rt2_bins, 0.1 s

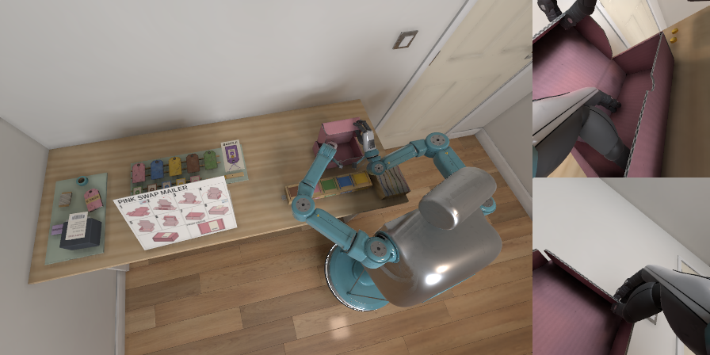R 648 -22 190, 97 -4 -22, 22 -5 97, 1, tips 16 41 123, 22 56 125, 5 59 127. L 623 97 15, 3 -1 -100, -64 77 -3, 96, tips 16 9 122, 21 -106 124, 4 -106 126. Base. Camera 166 669 1151, 37 -18 -91, -38 -92 2

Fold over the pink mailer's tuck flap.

0 127 128 131 128 128 128 255 127 121 131 129 134 130 128 133 130 129 128 128 128 128 128 27 128 128 128 128 128 128 128 128 128 128 128 128
